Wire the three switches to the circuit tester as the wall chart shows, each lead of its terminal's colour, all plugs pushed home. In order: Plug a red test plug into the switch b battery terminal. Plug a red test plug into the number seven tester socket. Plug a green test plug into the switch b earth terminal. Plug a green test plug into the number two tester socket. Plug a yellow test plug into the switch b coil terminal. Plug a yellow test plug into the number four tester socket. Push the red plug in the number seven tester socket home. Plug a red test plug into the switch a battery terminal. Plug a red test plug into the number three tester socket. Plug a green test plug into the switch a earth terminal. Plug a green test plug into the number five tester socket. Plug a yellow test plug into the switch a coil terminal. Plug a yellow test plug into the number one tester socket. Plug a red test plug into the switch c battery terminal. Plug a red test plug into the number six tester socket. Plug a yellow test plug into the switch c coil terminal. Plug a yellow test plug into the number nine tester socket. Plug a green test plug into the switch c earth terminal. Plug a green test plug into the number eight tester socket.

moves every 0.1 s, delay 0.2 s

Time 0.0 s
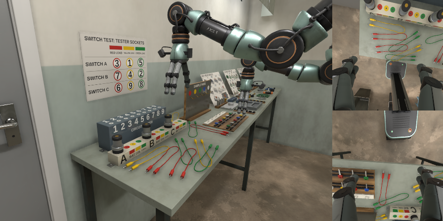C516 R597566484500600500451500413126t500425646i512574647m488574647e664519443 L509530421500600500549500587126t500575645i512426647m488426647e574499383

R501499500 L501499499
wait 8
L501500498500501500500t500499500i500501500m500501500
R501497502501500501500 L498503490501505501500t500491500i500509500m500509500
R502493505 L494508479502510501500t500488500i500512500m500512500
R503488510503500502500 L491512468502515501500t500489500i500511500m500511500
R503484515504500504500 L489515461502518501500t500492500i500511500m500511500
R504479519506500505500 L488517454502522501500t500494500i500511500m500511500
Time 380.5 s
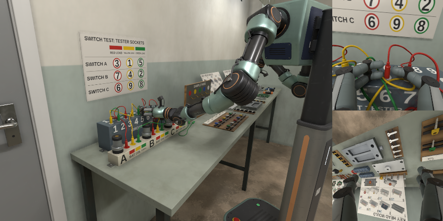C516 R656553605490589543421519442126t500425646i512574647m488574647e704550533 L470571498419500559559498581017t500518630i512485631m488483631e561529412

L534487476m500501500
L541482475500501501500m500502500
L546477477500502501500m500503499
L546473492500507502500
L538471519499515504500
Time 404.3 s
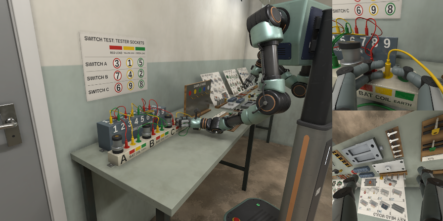C516 R656553605490589543421519442126t500425646i512574647m488574647e704550533 L516592512410501543543501590015t500517630i512486631m488483631e605546433

L539487482m500501500
L545482481501504499500m500502500
L548481483501512497500i500499500
L547486489502519493500
L540495497502525489500
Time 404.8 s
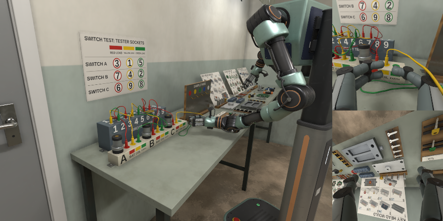C516 R656553605490589543421519442126t500425646i512574647m488574647e704550533 L537586503413503550550499587014t500517630i512486630m488484630e623537421

L532503504500527484500
L525507507497527480500
L516507506495521481500
L509505504494513485500
L505503502494508488500
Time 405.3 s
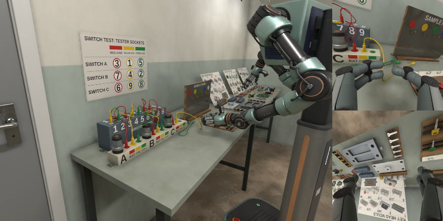C516 R656553604490589544421519442126t500425646i512574647m488574647e704550533 L554588505449529581579480558014t500517630i512485630m488485630e618525403

L503501501493506489500
L502501502493506488500
L503501502494505489500
L502501501493503490500
L501500501492502491500
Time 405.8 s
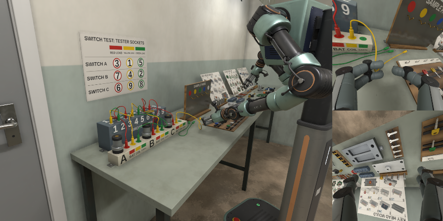C516 R656553604490589544421519442126t500425646i512574647m488574647e704550533 L556589506463546581580471553014t500517630i512485630m488485630e608523397

L500499501493502492500
L501500501493502491500
L501499500488500488500
L499496498481497485500
L497493495477494483500
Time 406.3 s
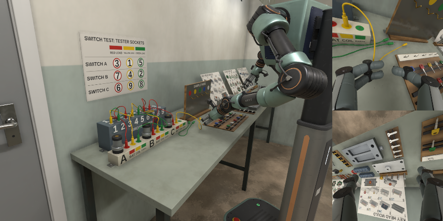C516 R656553604490589544421519442126t500425646i512574647m488574647e704550533 L557589506477567570574466557014t500517630i512485630m488485630e597522395

L496491492475492484500
L496490490474490486500
L496489488473489487500
L496490487475489488500
L497492487477489489500
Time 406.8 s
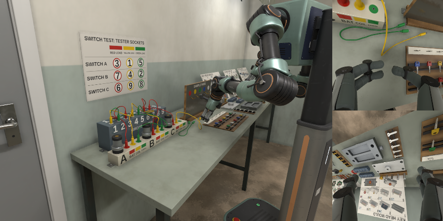C516 R656553604490589544421519442126t500425646i512574647m488574647e704550533 L555586501488594533556479580015t500517630i512485630m488485630e582531405

L498498488480491491500
L499506490484493493500
L500512493490495495500
L501515497495497498500
L501511499
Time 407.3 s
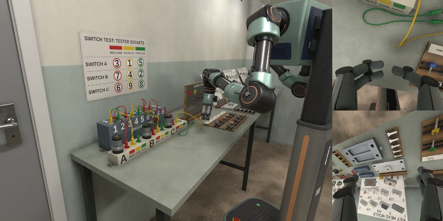C516 R656553605490589543421519442126t500425646i512574647m488574647e704550533 L553587495500600501541499591015t500517630i512485630m488485630e580541421

L501505499
hold
hold
hold
hold
L499494503500501500500t500505500i500494500m500494500
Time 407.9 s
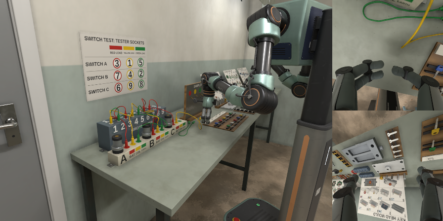C516 R656553605490589543421519442126t500425646i512574647m488574647e704550533 L553590495500600500541500591015t500517630i512485630m488485630e583542422

L497488507500503500500
L493484512500504500500
L490483517500504500500t500502500
L487486523500504500500
L485493526500504500500
L485501524500504500500
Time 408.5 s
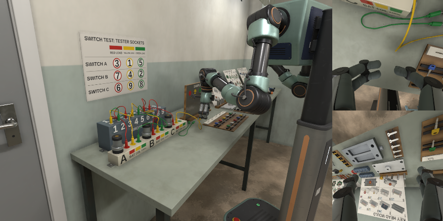C516 R656553605490589544421519442126t500425646i512574647m488574647e704550533 L550583501500600500546500589025t500522630i512479630m488479630e579546432

L487508519500503500500
L491515512
L495520506
L498523502
L500524500
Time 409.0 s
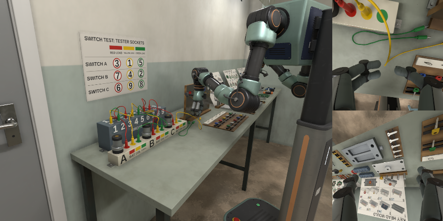C516 R656553605490589543421519442126t500425646i512574647m488574647e704550533 L543589512500600499550501586026t500522630i512479630m488479630e579549444

L501521499
L501516499
L501510499
L501504499
L500501499
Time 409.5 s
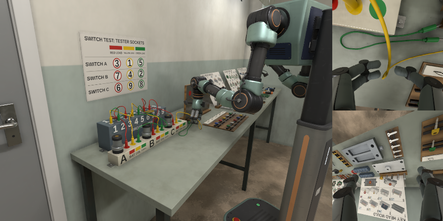C516 R656553605490589543421519442126t500425646i512574647m488574647e704550533 L543599512500600500550500586026t500522630i512479630m488479630e583549444

hold
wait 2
Lt500494500i500505500m500505500
L501499499
Lt500495500i500505500m500505500
Lt500497500i500505500m500505500
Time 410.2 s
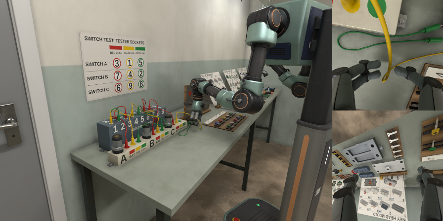C516 R656553605490589543421519442126t500425646i512574647m488574647e704550533 L543599512500600500550500587021t500519630i512481630m488481631e583549444

Lt500498500i500505500m500505500
Lt500497500i500505500m500505500
Lt500497500i500505500m500505500
Lt500496499i500505500m500505500
Lt500496499i500505500m500505500
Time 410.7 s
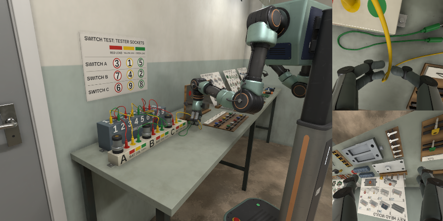C516 R656553605490589543421519442126t500425646i512574647m488574647e704550533 L543599512500600500550500587008t500514630i512488630m488489631e583549444

Lt500496500i500505500m500505500
Lt500496500i500504500m500504500
Lt500496500
Lt500500499i500501500
Lt500498499i500502499m500503499
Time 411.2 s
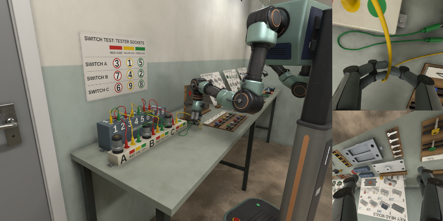C516 R656553605490589543421519442126t500425646i512574647m488574647e704550533 L543599512500600500550500587000t500507629i512496631m488496631e583549444

Lt500496498i500504498m500504498
Lt500495498i500504498m500504498
L500499498t500498499i500502499m500502499
L500499496t500500499i500501500m500500499
L499499492t500500499i500501500
L498499488500499500500t500499500
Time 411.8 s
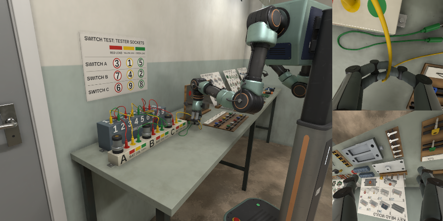C516 R656553605490589543421519442126t500425646i512574647m488574647e704550533 L543599512500600500550500587000t500506629i512497630m488497630e582549443

L498500482500497500500m500501500
L497500476500496500500
L497500471501495500500i500500499m500501500
L497500467501494500500t500498499i500502499m500502499
L497501464500494500500t500496497i500503498m500504498
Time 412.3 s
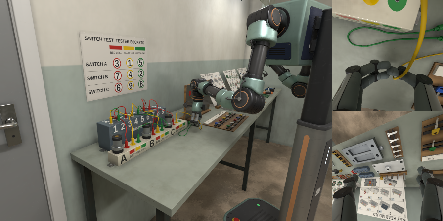C516 R656553605490589543421519442126t500425646i512574647m488574647e704550533 L541599503500600500546501589000t500506629i512497630m488497630e577544430

L498501463500494500500i500504498
L499500464500495500500
L500500466500495500500
L500500469500496500500
L500500471500497500500
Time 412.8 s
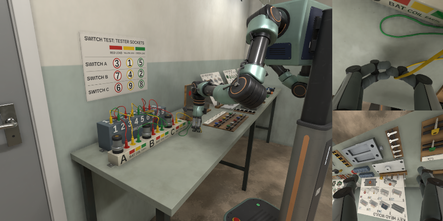C516 R656553605490589543421519442126t500425646i512574647m488574647e704550533 L539600483499600500536500593000t500506628i512498630m488498630e563527408

L501500476500498499500
L501501480
L500500483
L500499486
L501499490
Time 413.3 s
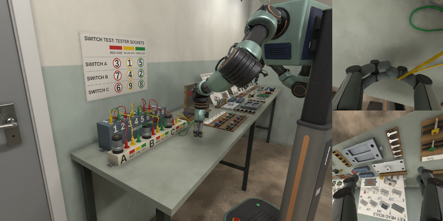C516 R656553605490589544421519442126t500425646i512574647m488574647e704550533 L539601471500600500533500594000t500506628i512498630m488498630e550507400

L501499494
L501499497
hold
hold
L501499499
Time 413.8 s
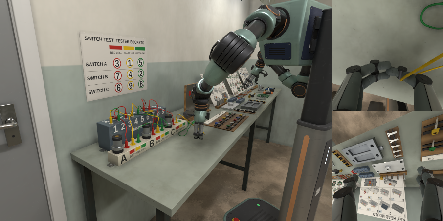C516 R656553605490589544421519442126t500425646i512574647m488574647e704550533 L539601467500600500533500594000t500506628i512498630m488498630e546501400

hold
hold
hold
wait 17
L504499497
L508499495
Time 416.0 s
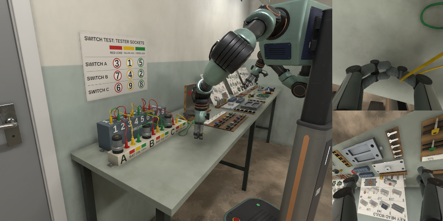C516 R656553605490589544421519442126t500425646i512574647m488574647e704550533 L539601467500600500533500594000t500506628i512498630m488498630e546501400

L512499493
L514499492
L514499493
L513499494
L509500496
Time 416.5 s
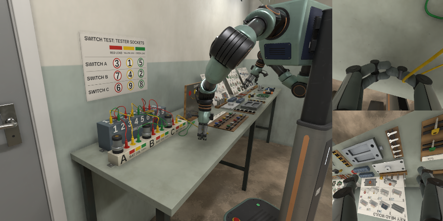C516 R656553605490589544421519442126t500425646i512574647m488574647e704550533 L544601464500600500533500594000t500506628i512498630m488498630e546497399

hold
hold
L501499499
hold
hold
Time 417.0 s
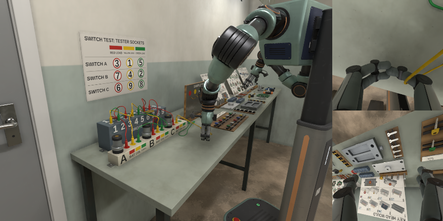C516 R656553605490589544421519442126t500425646i512574647m488574647e704550533 L546601463500600500533500594000t500506628i512498630m488498630e547497398

L501499499
hold
hold
L501499500t500500501i500499501m500499501
L501499501t500512507i500484508m500484508
L500499503t500529511i500475509m500471508
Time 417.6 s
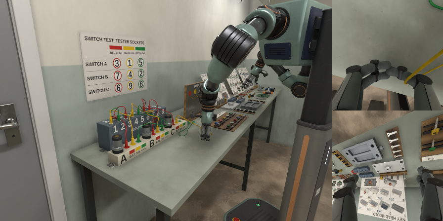C516 R656553605490589544421519442126t500425646i512574647m488574647e704550533 L546601463500600500533500594000t500506628i512498630m488498630e546497398

L499499505t500531509i500467509m500471509
L498499507t500528504i500475505m500475505
L497499508t500512501
L496499508t500503500
L496499508
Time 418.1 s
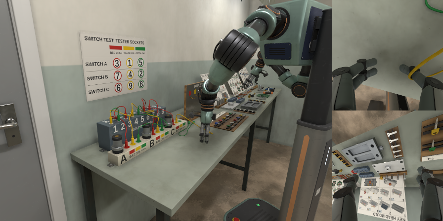C516 R656553604490589544421519442126t500425646i512574647m488574647e704550533 L545601466500600500533500594062t500542640i512463641m488463641e550502398

L496498509t500499500m500499500
L496497509i500499500
L497497509
L497496509
L496495509
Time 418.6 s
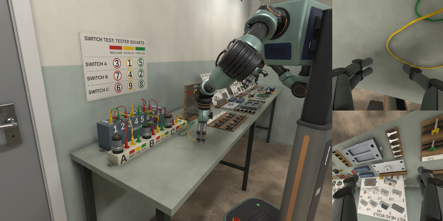C516 R656553605490589544421519442126t500425646i512574647m488574647e704550533 L543600470500600500533500594063t500541640i512461641m488460641e553509399

L496495509
L496494509
L496492509
L496490509501500501500
L496488509501500502500
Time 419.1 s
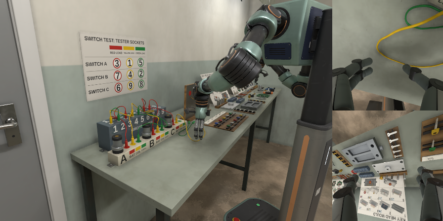C516 R656553605490589544421519442126t500425646i512574647m488574647e704550533 L540598475500600500533500594064t500541640i512460641m488460641e553513402

L497485510502500503500
L498482511502500503500
L499480512503500504500
L500479513503500504500
L502480514503500504500
